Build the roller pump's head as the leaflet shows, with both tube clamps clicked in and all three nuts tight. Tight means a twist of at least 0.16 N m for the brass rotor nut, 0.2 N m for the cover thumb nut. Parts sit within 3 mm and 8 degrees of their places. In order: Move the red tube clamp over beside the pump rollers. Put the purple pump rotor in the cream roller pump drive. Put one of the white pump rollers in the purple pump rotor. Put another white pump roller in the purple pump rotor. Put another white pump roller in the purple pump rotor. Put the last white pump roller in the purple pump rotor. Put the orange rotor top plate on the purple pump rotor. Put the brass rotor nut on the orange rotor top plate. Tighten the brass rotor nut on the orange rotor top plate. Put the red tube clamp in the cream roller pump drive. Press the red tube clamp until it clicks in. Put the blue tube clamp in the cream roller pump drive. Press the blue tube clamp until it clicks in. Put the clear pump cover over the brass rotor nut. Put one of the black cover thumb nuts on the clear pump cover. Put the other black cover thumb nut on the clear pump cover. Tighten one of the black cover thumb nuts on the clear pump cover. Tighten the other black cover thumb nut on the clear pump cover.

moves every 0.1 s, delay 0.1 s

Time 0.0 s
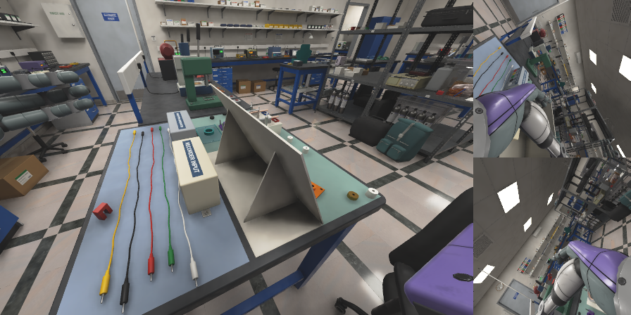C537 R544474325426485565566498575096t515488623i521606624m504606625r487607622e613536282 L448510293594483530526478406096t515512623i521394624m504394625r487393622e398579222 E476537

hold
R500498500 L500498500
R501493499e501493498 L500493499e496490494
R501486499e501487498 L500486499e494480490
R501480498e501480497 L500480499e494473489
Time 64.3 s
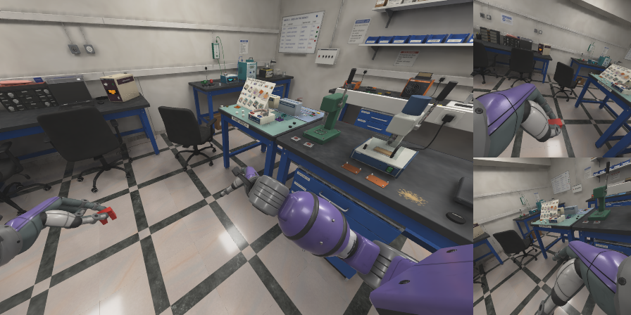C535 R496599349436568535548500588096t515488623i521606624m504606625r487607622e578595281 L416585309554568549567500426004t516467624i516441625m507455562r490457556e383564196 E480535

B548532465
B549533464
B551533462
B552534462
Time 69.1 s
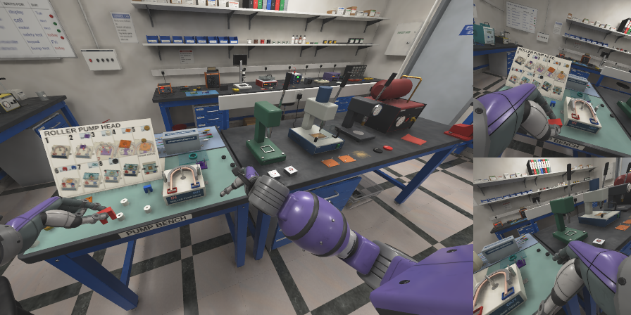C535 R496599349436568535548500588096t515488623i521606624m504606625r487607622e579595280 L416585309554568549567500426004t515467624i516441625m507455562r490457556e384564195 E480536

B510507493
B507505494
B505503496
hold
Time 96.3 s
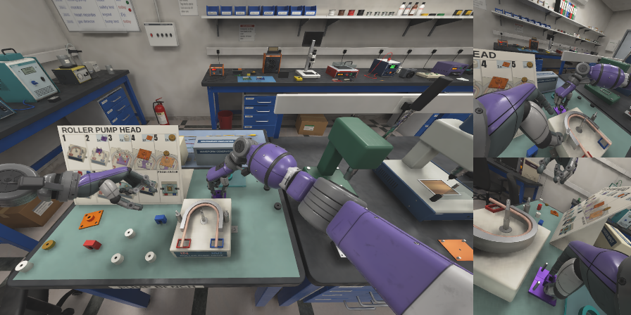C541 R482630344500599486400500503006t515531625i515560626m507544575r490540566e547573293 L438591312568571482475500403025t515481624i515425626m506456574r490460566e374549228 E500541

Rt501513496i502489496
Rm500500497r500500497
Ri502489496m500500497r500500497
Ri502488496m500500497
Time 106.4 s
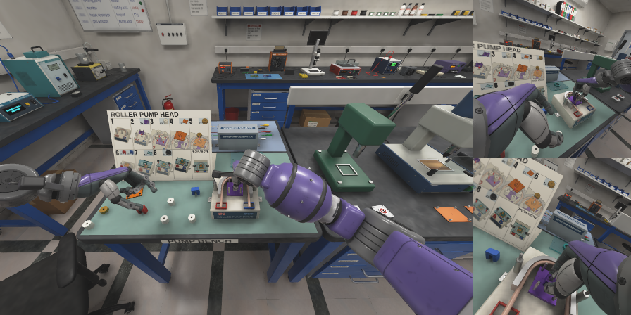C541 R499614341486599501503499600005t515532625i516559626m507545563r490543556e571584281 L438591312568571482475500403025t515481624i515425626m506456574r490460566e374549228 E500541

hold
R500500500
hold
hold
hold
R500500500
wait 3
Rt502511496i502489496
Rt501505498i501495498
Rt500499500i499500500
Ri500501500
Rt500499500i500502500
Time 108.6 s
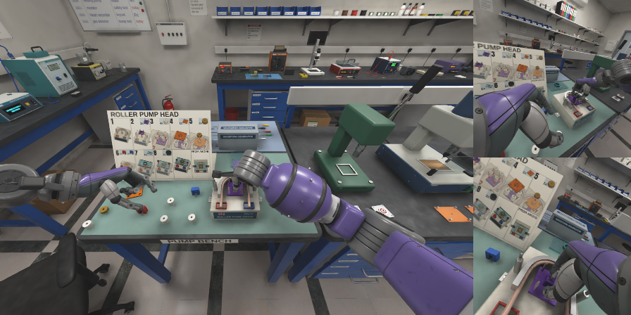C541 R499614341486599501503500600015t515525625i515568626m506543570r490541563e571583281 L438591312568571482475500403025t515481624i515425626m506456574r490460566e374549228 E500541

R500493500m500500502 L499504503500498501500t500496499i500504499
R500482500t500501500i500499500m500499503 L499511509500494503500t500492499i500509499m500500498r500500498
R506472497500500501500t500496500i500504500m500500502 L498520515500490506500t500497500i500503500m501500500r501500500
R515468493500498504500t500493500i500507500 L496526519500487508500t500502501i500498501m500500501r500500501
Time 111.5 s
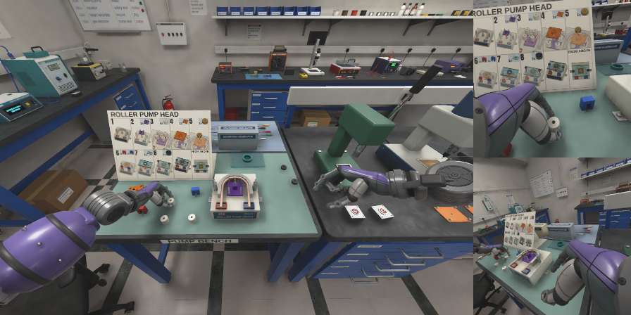C541 R559592313432571481474500597025t515519625i515575626m507544574r490541565e625540232 L436632336545588512526500403014t515473625i515432626m506457574r490460566e389580239 E500541

Lt500495500i501506500
Lt500497499i500504499r500500499
Lt500493497i501508497m500500498r500500498
Lt501489496i502512496m500500497r500500497
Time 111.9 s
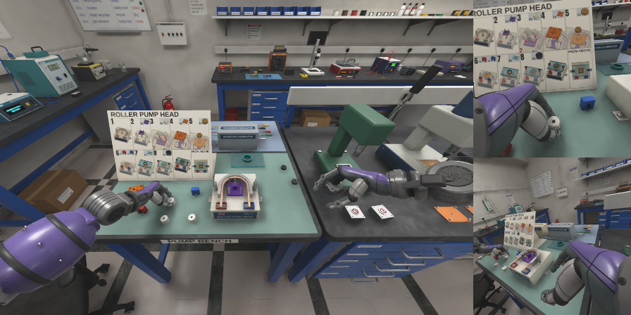C541 R559592313432571481474500597025t515519625i515575626m507544574r490541565e625540232 L436632336545588512526500403009t515470625i515436626m506457574r490460566e389580239 E500541

Lt501488496r500500497
Lm500500497r500500497
L500498500m500500497r500500497
L501488501t501489497m500500497r500500497
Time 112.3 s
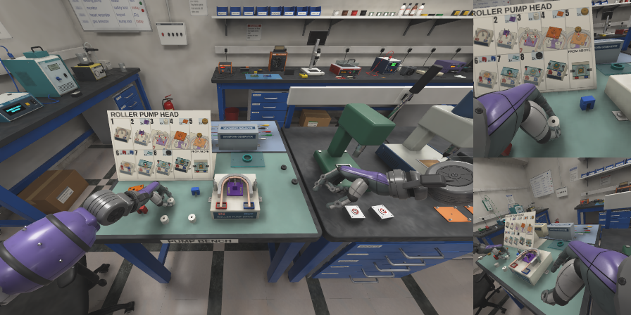C541 R559592313432571481474500597025t515519625i515575626m507544574r490541565e625540232 L436632336545588512526500403008t515469624i516437625m506456571r490460562e389580239 E500541

L503477501500501500500m500500497r500500497
L511470503500507500500
L519468505500513500500m500500497r500499497
L524467506500517500500
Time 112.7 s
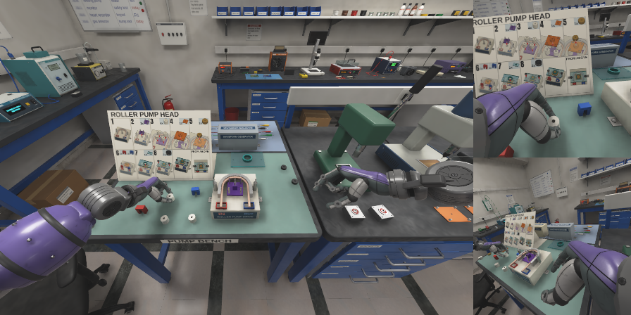C541 R559592313432571481474500597025t515519625i515575626m507544574r490541565e625540232 L439623337546588509520500402008t515469624i516437625m506456568r490460559e387576243 E500541

L526467506500518500500m500500497r500499498
L527467506500518500500
L528466507500518500500m500499498r500499499
L529466507500519500500
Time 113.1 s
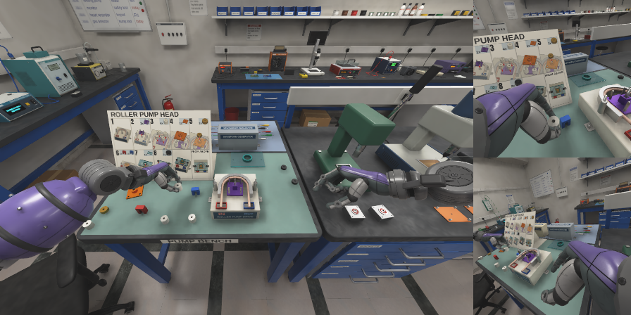C541 R559592313432571481474500597025t515519625i515575626m507544574r490541565e625540232 L448611339546589499498500400008t515469624i516437625m506456565r490458557e388573250 E500541

L529469507500519499500
L530474507500518499500
L532479507500518500500
L535486508500518500500
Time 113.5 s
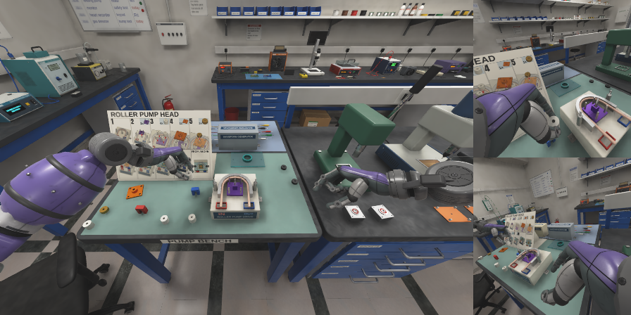C541 R559592313432571481474500597025t515519625i515575626m507544574r490541565e625540232 L461598341545588487472500404008t515469624i516437625m506455564r490458556e393572262 E500541

L538493509500518500500
L540500509500518500500
L540504508500518500500
L541507508500517500500
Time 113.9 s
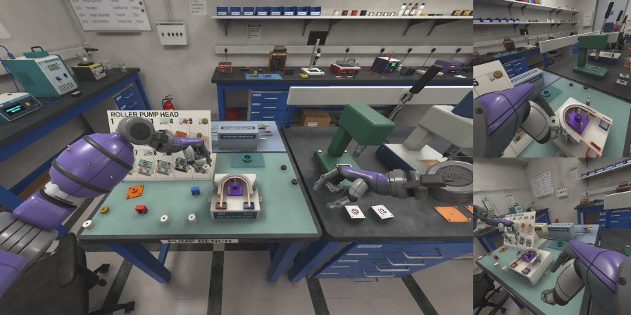C541 R559592313432571481474500597025t515519625i515575626m507544574r490541565e625540232 L476594344540588475447500415008t515469624i516437625m506455564r490458556e405573276 E500541

L538509508500516500500
L529512506500512500500
L517514504501507500500
L508518502
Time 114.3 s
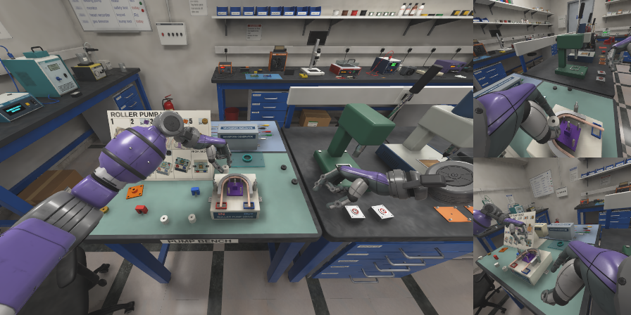C541 R559592313432571481474500597025t515519625i515575626m507544574r490541565e625540232 L492599347533588466429500430008t515469624i516437625m506455564r490458556e420574286 E500541

L502518501500501500500
L500513500
hold
hold
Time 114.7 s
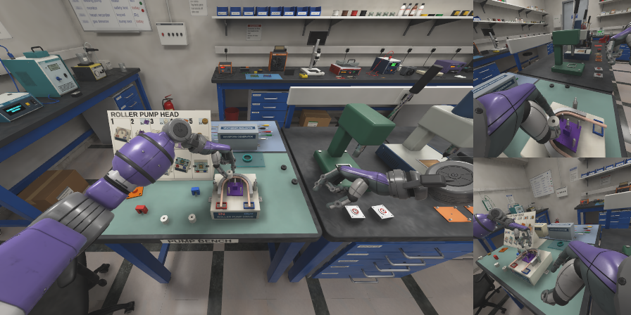C541 R559592313432571481474500597025t515519625i515575626m507544574r490541565e625540232 L493605347532588466427500431008t515469624i516437625m506455564r490458556e422575286 E500541

hold
L500500499t502489497m500500499r500499500
L500502498501500500500
L499503498
L499505499
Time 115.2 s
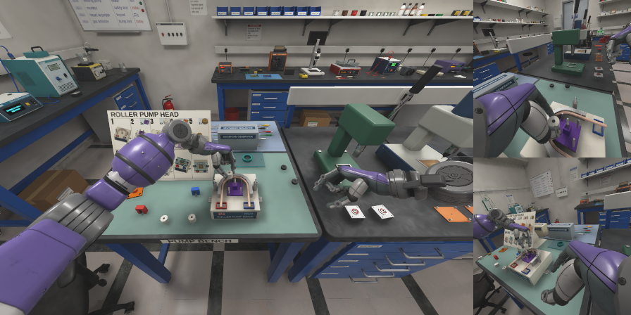C541 R559592313432571481474500597025t515519625i515575626m507544574r490541565e625540232 L493605347532589466427500431008t516469624i516437625m506455563r490457556e421576285 E500541

L500505500
L500506500
L500506500
L500506500
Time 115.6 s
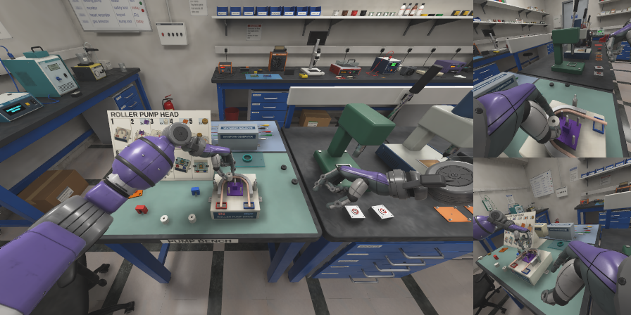C541 R559592313432571481474500597025t515519625i515575626m507544574r490541565e625540232 L493607347532589467427500431008t516470624i516437625m506455563r490457556e421577284 E500541

L501505500
L501505499
L500505499
L500505500
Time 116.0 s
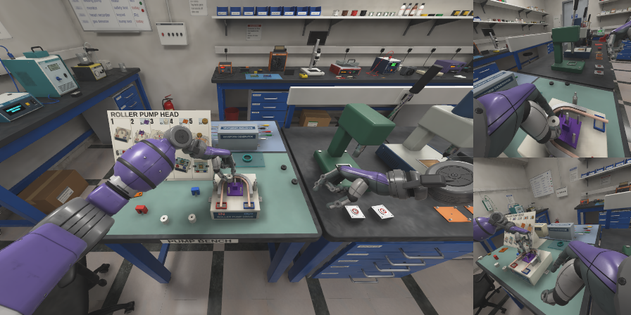C541 R559592313432571481474500597025t515519625i515575626m507544574r490541565e625540232 L493610346532589467427500431008t516470624i516437625m506455563r490457556e422578284 E500541

L500506500
L500506500
L500506500
L500505500
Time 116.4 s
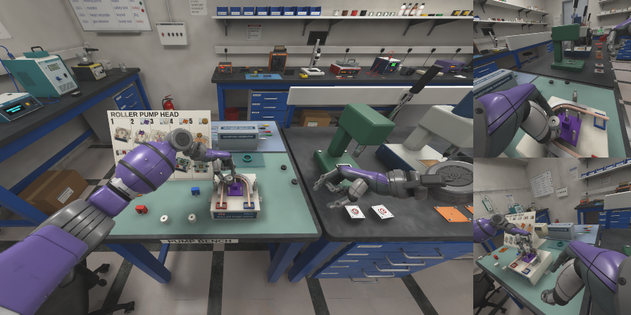C541 R559592313432571481474500597025t515519625i515575626m507544574r490541565e625540232 L493612346532589466427500431008t516470624i516437625m506455563r490457556e422578284 E500541

L500506500
L500505500
L500504500
L500502500
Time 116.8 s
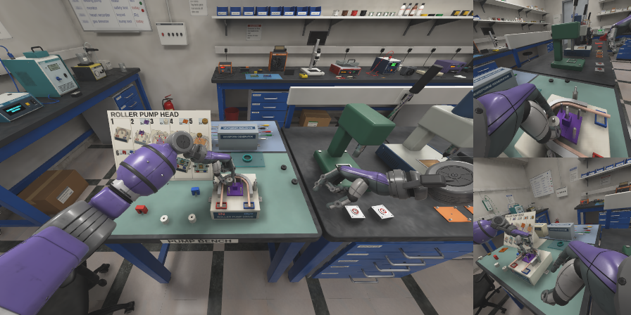C541 R559592313432571481474500597025t515519625i515575626m507544574r490541565e625540232 L493614346532589467427500431008t516470624i516437625m506455563r490457556e423579283 E500541

hold
hold
hold
Lt500495499i500506499
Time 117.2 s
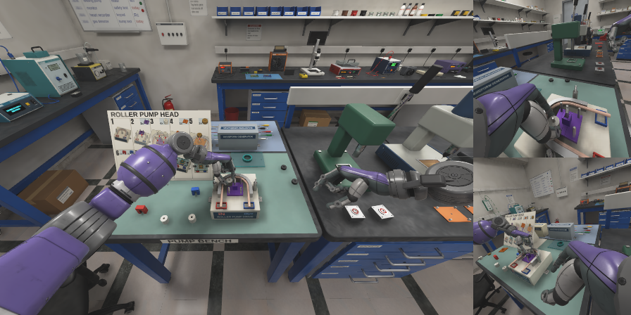C541 R559592313432571481474500597025t515519625i515575626m507544574r490541565e625540232 L493615346532589467427500431008t516470624i516437625m506455563r490457556e423579283 E500541

Lt499500500i500501500
Lt500501500i500499500
Lt500502500i500498500
Lt500502500i500498500
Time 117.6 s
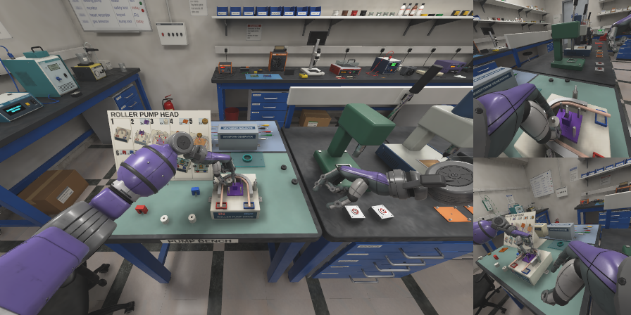C541 R559592313432571481474500597025t515519625i515575626m507544574r490541565e625540232 L493615346532589467427500431011t516471624i515436626m506455563r490457556e423579283 E500541

Lt500503500i500497500
Li500497500
Lt500503500
Lt500503500
hold
R494501500t500502500i500498500 L500494500
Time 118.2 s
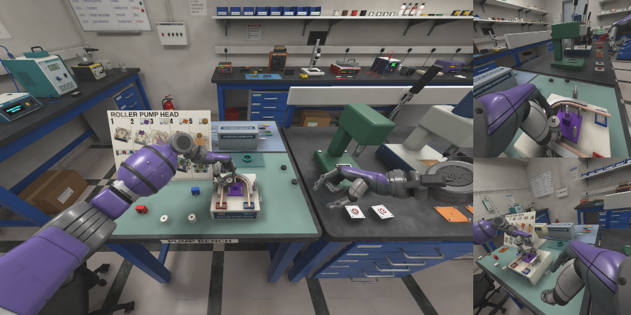C541 R559592313432571481474500597025t515519625i515575626m507544574r490541565e625540232 L493615346532589467427500431015t516474624i515432626m506455563r490457556e423579283 E500541

R483503501501499499500 L500483500t499503500
R469506503501497497500 L495470497500499499500t499506500i500495500m500501504r500501503
R457508504501496496500 L487462492499497498500i500493499m500502507r500502506
R451508505502496496500 L476467485498494497500m500501509r500503507e468492487
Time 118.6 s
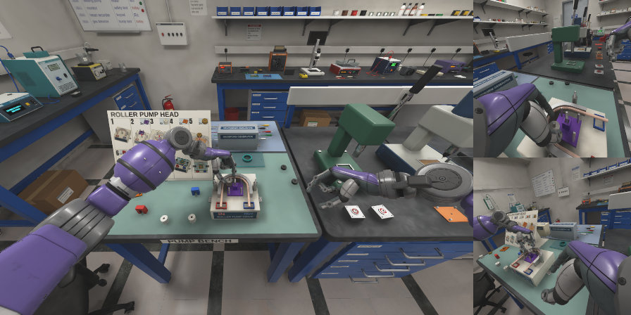C541 R552593313433572480472500596023t515521625i515573626m507544574r490541565e624549233 L492608346533589467428501431019t516477624i515431626m506455563r490457557e421577284 E500541

R448508505503496496500 L464477478497490495500i500497500r500502506
R447509504503496496500 L456488473496487493500m500499505r500501504
R446509504502497495500 L453492471496486493500
R448509505502497495500 L454494471496487493500
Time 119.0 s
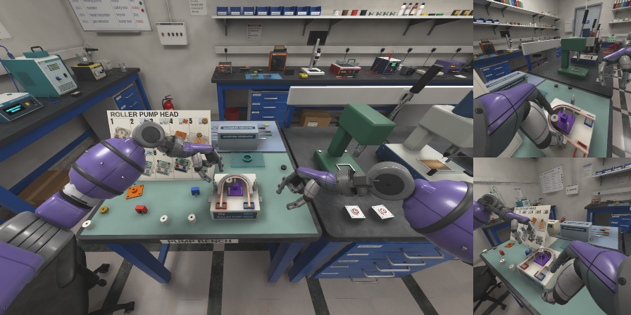C541 R529597315440577479465499594023t515521625i515573626m507544574r490541565e614570247 L477597336544584470440503420025t515481624i515425626m506456573r490460565e400576269 E500541

R447509505502496496500 L454494471495488493500r500500501
R449509504502496496500 L455495472495488494500
R447509504502496495500 L453495471496487494500
R451508504502497496500 L457495472496488494500
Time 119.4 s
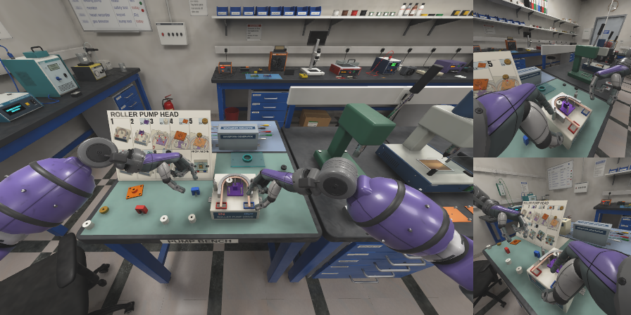C541 R510601317445580477461499592023t515521625i515573626m507544574r490541565e602579258 L460594326556579474454503411026t515481624i515425626m506456574r490460566e388571253 E500541

R455508504502497496500 L462495475496490494500e473458458
R461507504502497497500 L468497479497492495500e479452467
R461507504502497497500 L474498484498493497500
R460508503502497497500 L481498487498495497500e492470483
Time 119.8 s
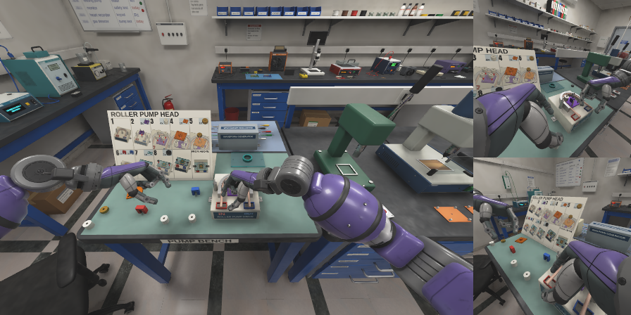C541 R491604319451584477456499590023t515521625i515573626m507544574r490541565e586586269 L444592316565573480469502405026t515481624i515425626m506456574r490460566e376555235 E500541

R459510503501497496500 L486500490498496498500e497488486
R457514504502496496500 L492500494e499497491
R457520504502496496500
R466532502501498497500
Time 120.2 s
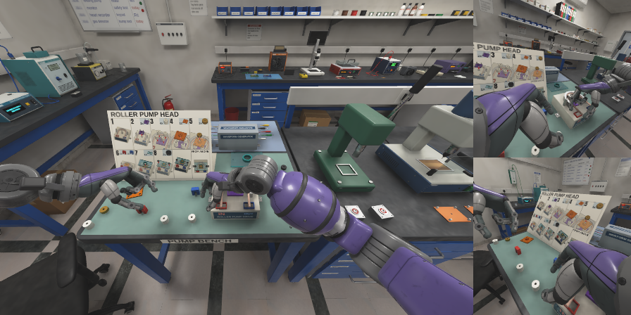C541 R474608320457587476452500588023t515521625i515573626m507544574r490541565e570589276 L438591312568571483475501403026t515481624i515425626m506456574r490460566e374547228 E500541

R478536502
R490534501501500500500 L500500500
R497526500
R500512500
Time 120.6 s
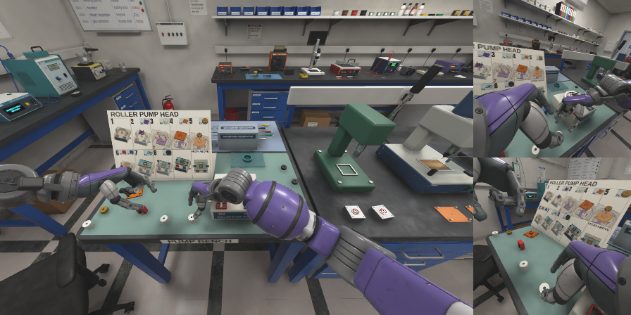C541 R463622321460588476450501586023t515521625i515573626m507544574r490541565e560592276 L438591312568571482475501403026t515481624i515425626m506456574r490460566e374546228 E500541

hold
hold
R497508498
R493515497t500503500i500495500
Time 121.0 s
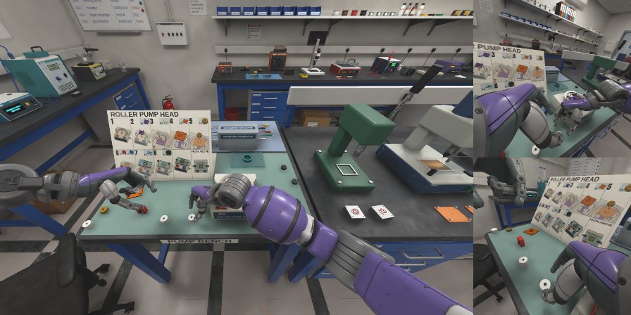C541 R463625321459588476450500586023t515521625i515573626m507544574r490541565e560594274 L438591312568571482475501403026t515481624i515425626m506456574r490460566e374546228 E500541

R493516497t500505500i500492500
R496513498t500505500
R499508498t500505500i500492500
R500503500t500505500i501492500
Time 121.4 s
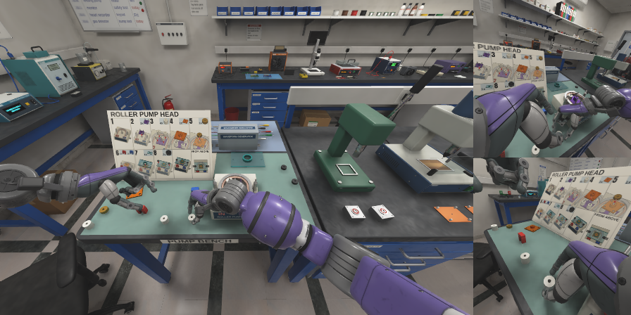C541 R461632320460588476450500586014t515525625i515566626m507544574r490541565e558596272 L438591312568571482475501403026t515481624i515425626m506456574r490460566e374546228 E500541

Rt500505500i501492500
Rt500503499i501495498
Rt501507498i501492497m500500499r500500499
Rt501512496i502489495m500500497r500500497
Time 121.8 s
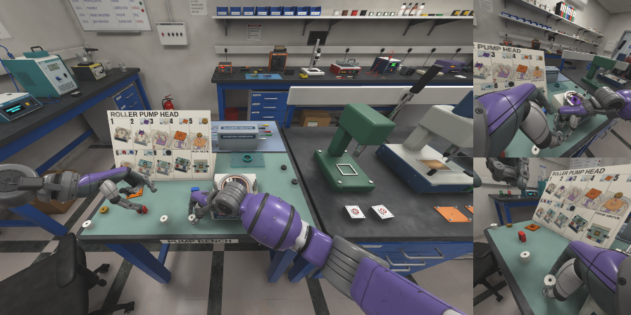C541 R461632320459588476450500586011t515527625i515562627m507544574r490541565e558595272 L438591312568571482475501403026t515481624i515425626m506456574r490460566e374546228 E500541

Rt502514496i502488496
Rm500500497r500500497
Rt501513497m500500497r500500497
R500498500t501512497m500500497
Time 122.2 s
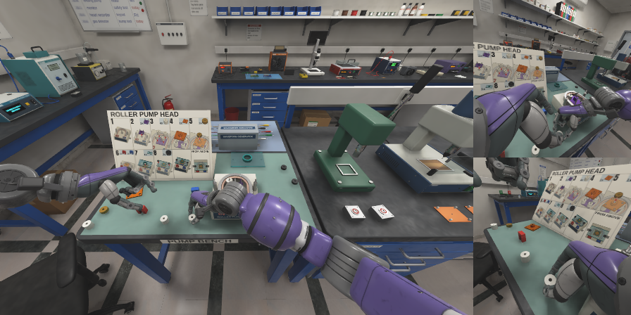C541 R461632320460588476450500586009t515528624i516561626m507544571r490541562e558596272 L438591312568571482475501403026t515481624i515425626m506456574r490460566e374546228 E500541

R500488500m500500497r500500497
R501476500
R503463502t502512497m500500497r500501497e506488513
R507455505
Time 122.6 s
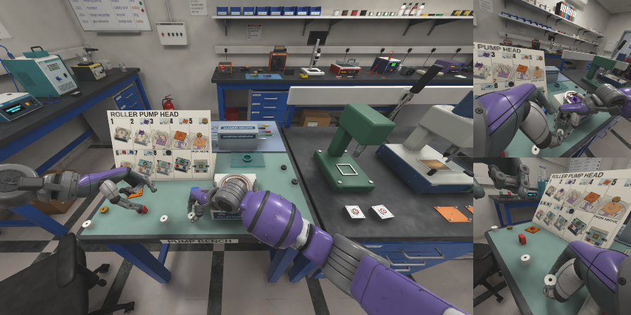C541 R461627320459588477450500587010t515528624i516561626m507544568r490541559e558595273 L438591312568571482475501403026t515481624i515425626m506456574r490460566e374546228 E500541

R514451510500498500500
R521454513500496500500m500500497r500501499
R528458517500494500500
R532464521499493500500
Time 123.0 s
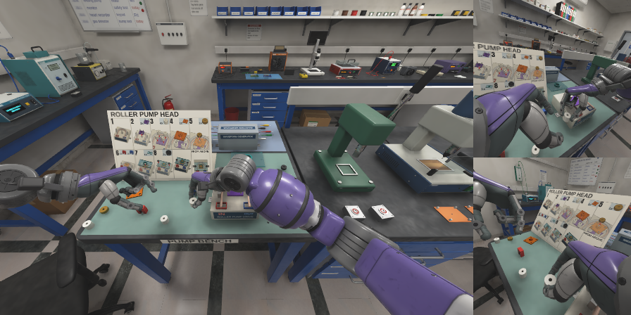C541 R466608323460588476448500585010t515528624i516561626m507544565r490542557e563587280 L438591312568571482475501403026t515481624i515425626m506456574r490460566e374546228 E500541

R536470523499493500500
R539477525500493500500
R542487527500493500500
R544496528500494500500
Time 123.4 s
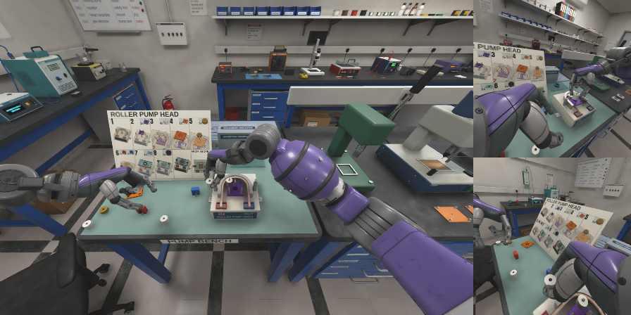C541 R481595332463588472440500580010t515528624i516561626m507544563r490542556e571578285 L438591312568571482475501403026t515481624i515425626m506456574r490460566e374546228 E500541

R543505527500494500500
R540510525500494500500
R530514519500496500500
R520517513500497500500
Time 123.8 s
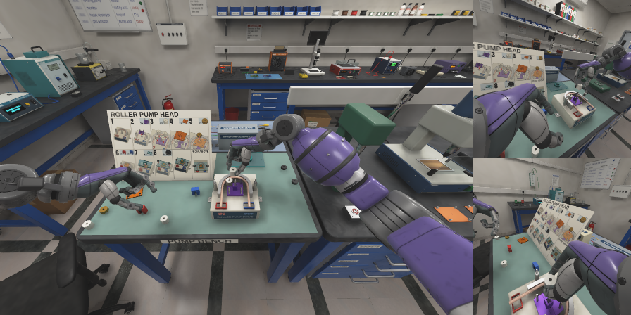C541 R499596343465588468433500574010t515528624i516561626m507544563r490542556e577574286 L438591312568571482475501403026t515481624i515425626m506456574r490460566e374546228 E500541

R509519506
R503518502500500499500
R500513500
hold
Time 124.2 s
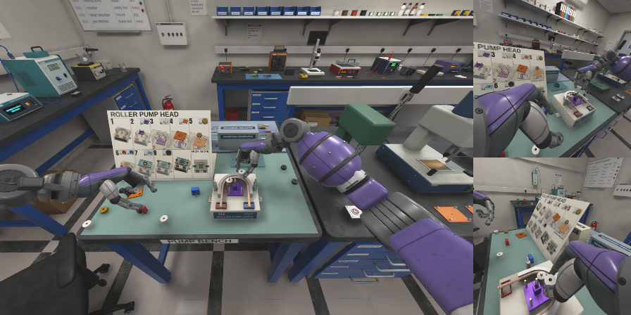C541 R504603347466588467431500572010t515528624i516561626m507544563r490542556e577575285 L438591312568571482475500403026t515481624i515425626m506456574r490460566e374546228 E500541

R500501500
Rt503512497m500501499r499501499
hold
R499501500
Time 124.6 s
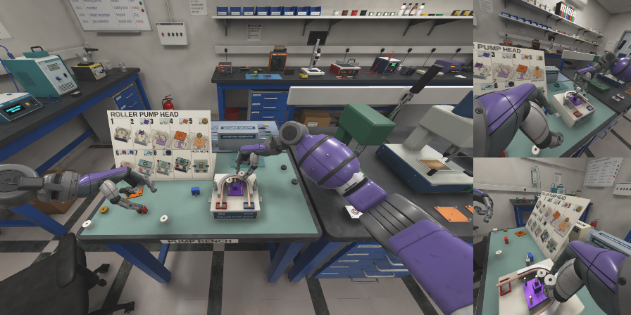C541 R504605347466588467431500572010t516528624i516561626m507545563r490543556e577576284 L438591312568571482475500403026t515481624i515425626m506456574r490460566e374546228 E500541

R498503500500500499500
R498505500
R500505500
R500505500
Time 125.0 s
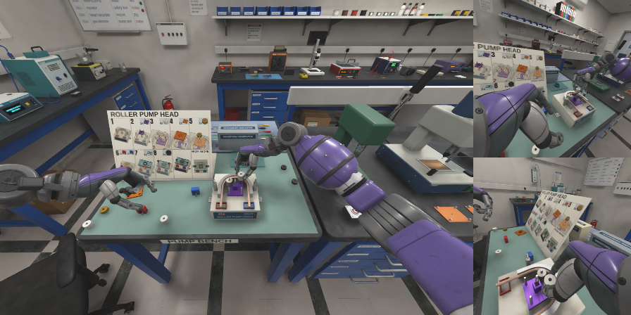C541 R504606347467589467431501572010t516528624i516561626m507545562r489543556e577576285 L438591312568571482475501403026t515481624i515425626m506456574r490460566e374546228 E500541

R500505500
R500505500
R500505500
R499506500
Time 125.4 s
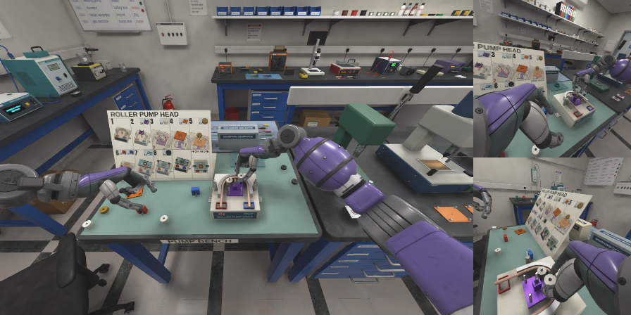C541 R504608347467589467431501572010t516528624i516561626m507545562r489543556e577577284 L438591312568571482475501403026t515481624i515425626m506456574r490460566e374546228 E500541

R499506499
R500506499
R500505500
R500505500
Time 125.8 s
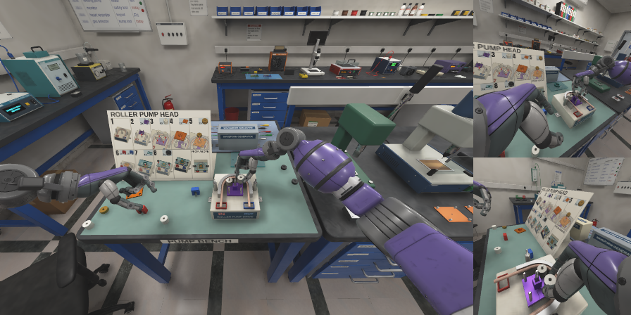C541 R504610347467589467431501572010t516528624i516561626m507545562r489543556e576578284 L438591312568571482475500403026t515481624i515425626m506456574r490460566e374546228 E500541

R500505500
R500506500
R500505500
R500505500
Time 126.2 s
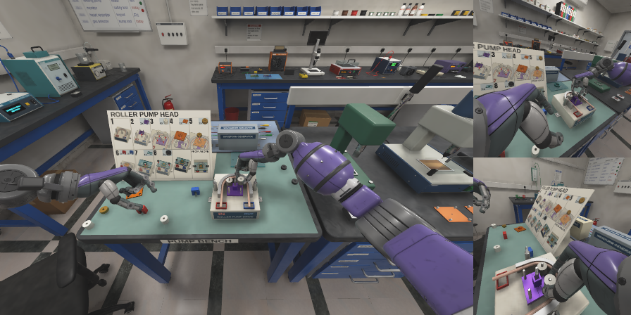C541 R504612347467589467431501572010t516528624i516561626m507545562r489543556e576578283 L438591312568571482475500403026t515481624i515425626m506456574r490460566e374546228 E500541

R500505500
hold
hold
hold
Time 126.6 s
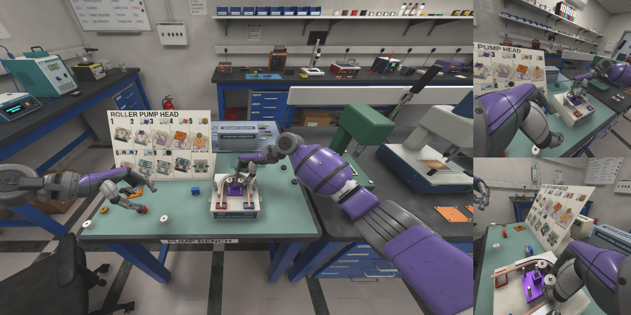C541 R504614347467589467431501572010t516528624i516561626m507545562r489543556e575579283 L438591312568571482475500403026t515481624i515425626m506456574r490460566e374546228 E500541

Rt500506499i500494499
Rt500499500i500499500
R500501500i500501500
Rt500498500i500501500
Rt500498500i500502500
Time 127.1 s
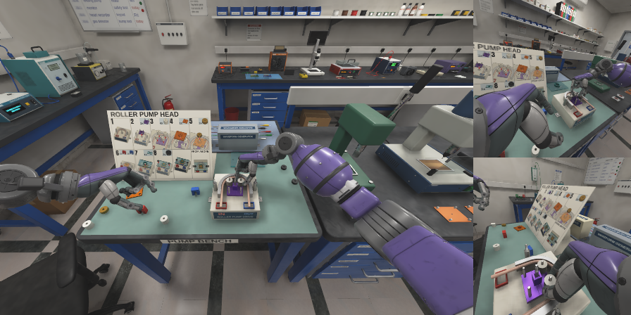C541 R504614347467589467431501572012t516526624i516562626m507545562r489543556e575579283 L438591312568571482475501403026t515481624i515425626m506456574r490460566e374546228 E500541

Rt500498500i500503500
Rt500497500i500504500
Rt500498500i500505500m500499503r500499503
hold
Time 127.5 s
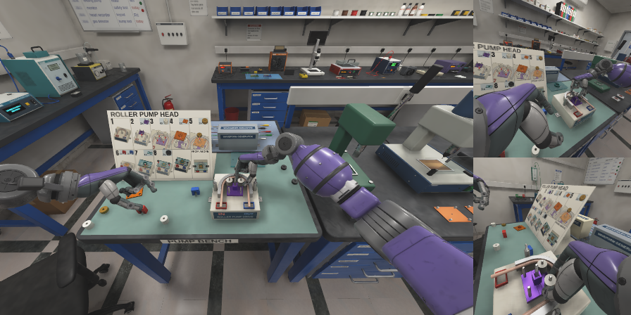C541 R504614347467589467431501572016t516524624i516566626m507545562r489543556e575579283 L438591312568571482475501403026t515481624i515425626m506456574r490460566e374546228 E500541

hold
R500493500m500500501 L499503500499498500500t500498500i500503499
R500482500i500502499 L498509501499493501500t500494500i500507499m500500499r500500499
R505470497500501501500t499495500i499506499m500500504r501499503 L497516501500488502500t500499500i500502500m500501500r500499500
